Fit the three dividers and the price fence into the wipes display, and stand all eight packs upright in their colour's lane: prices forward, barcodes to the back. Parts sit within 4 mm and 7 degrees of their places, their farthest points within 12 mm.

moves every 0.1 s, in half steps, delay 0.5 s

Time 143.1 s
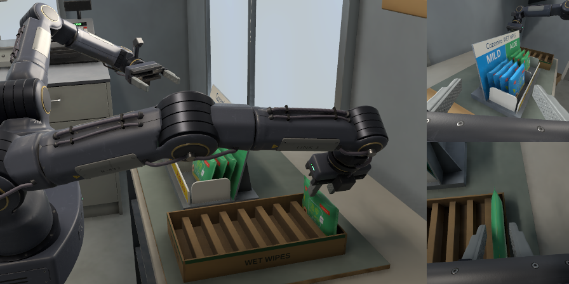C523 R556628480485581557597501525034e489568427 L461604615566519428426500433110e375555608

R498498498500500500497
hold
hold
hold
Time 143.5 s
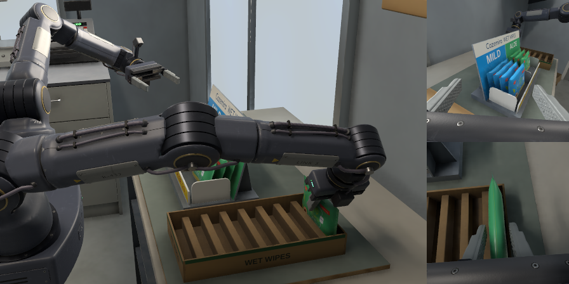C523 R556635480485581557597501525034e490573427 L461604615566519428426500433110e375554608

R498498498502500500497
hold
R498500496500500500497
hold
R498498498500500500497
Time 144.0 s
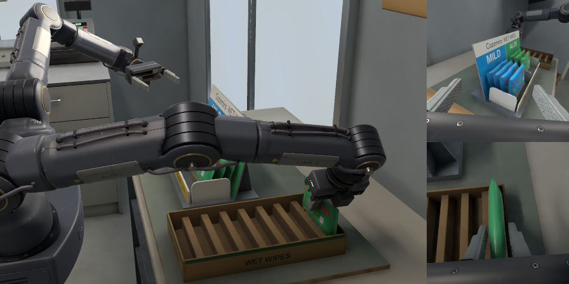C523 R556635480485581557597501525031e490573428 L461604615566519428426500433110e375554608

hold
R498498498500500500497
hold
R498498498500500500497
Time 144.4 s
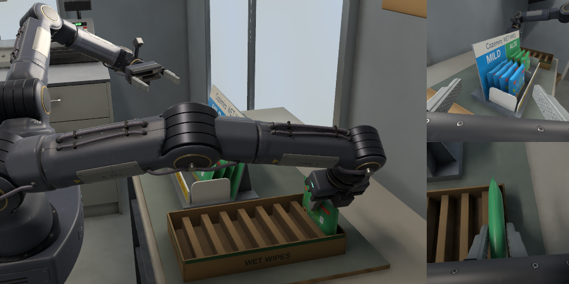C523 R556635479485581557597501525025e490573427 L461604615566519428426500433110e375555608

hold
R498498498500500500497
hold
hold
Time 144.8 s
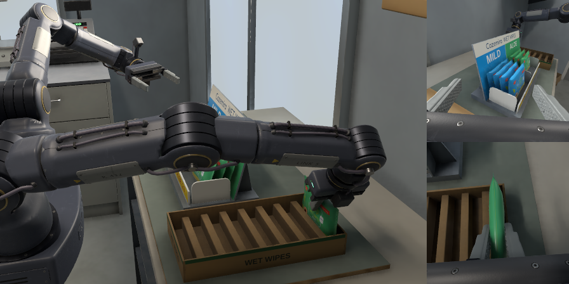C523 R556635480485581557597501525020e490573427 L461604615566519428426500433110e375555608

hold
R498478498
R498456498
R500428498
R498414498
R494396498502500498500
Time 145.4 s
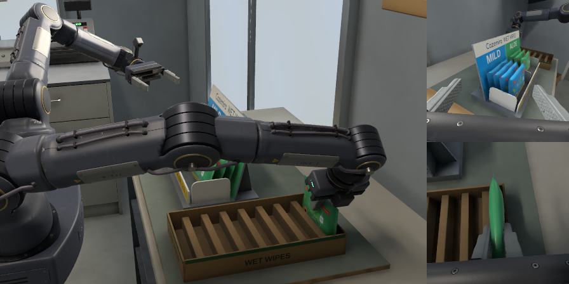C523 R556635480484581557597501525016e490573428 L461604615566519428426500433110e375554608

R484396497
R462420497e469436464
R438450497
R417470494
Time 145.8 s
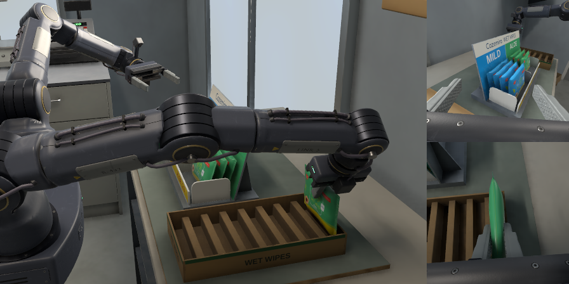C523 R556625480485581557597501525016e490570428 L461604615566519428426500433110e375554608

R401482496
R389494496
R383498497500500500500
R384498499
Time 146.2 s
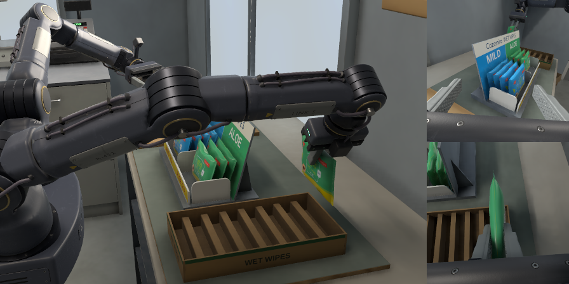C523 R551607480485581557597500525016e486558426 L461604615566519428426500433110e375555608

R382498505
R389498519
R399498542
R417498567e479478512
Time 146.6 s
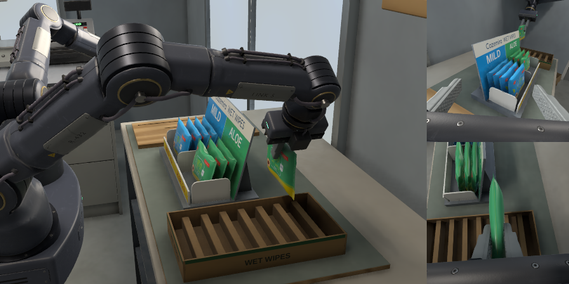C523 R531604479486581557597500524016e473540413 L461604615566519428426500433110e375555608

R438498587e504492526
R456498602e519500541
R466498607e526504552
R470498605e529506558
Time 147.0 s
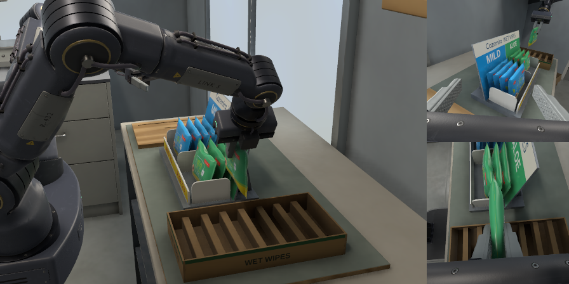C523 R508604482486581557597500524016e458528407 L461604615566519428426500433110e375555608

R472496602
R473496594
R479498570
R487498543
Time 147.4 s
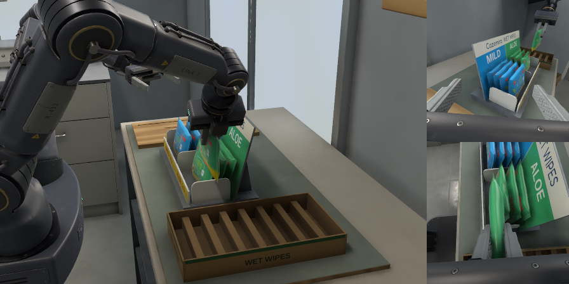C523 R496604501486581557597500525016e457525412 L461604615566519428426500433110e375555608

R493498519
hold
hold
hold
